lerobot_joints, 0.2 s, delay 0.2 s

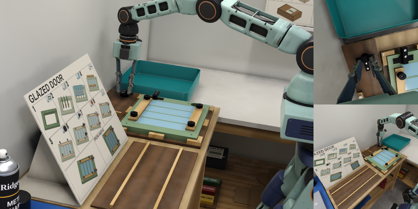R joints 12 70 -17 43 17 69 64, 681 -215 884, 0 0 -100, -100 -4 0, 27. Torso joints 393. Base. Camera 198 1592 1534, 18 -92 -35, -97 -22 9
{"j1.pos": 12.3, "j2.pos": 69.9, "j3.pos": -16.7, "j4.pos": 43.0, "j5.pos": 16.7, "j6.pos": 68.8, "j7.pos": 63.5, "grip.pos": 20, "t1.pos": 392.6, "forward.pos": 0.0, "left.pos": 0.0, "turn_left.pos": 0.0}

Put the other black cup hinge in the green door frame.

{"j1.pos": 12.3, "j2.pos": 69.4, "j3.pos": -16.6, "j4.pos": 44.0, "j5.pos": 16.9, "j6.pos": 67.9, "j7.pos": 63.2, "grip.pos": 7, "t1.pos": 392.6, "forward.pos": 0.0, "left.pos": 0.0, "turn_left.pos": 0.0}
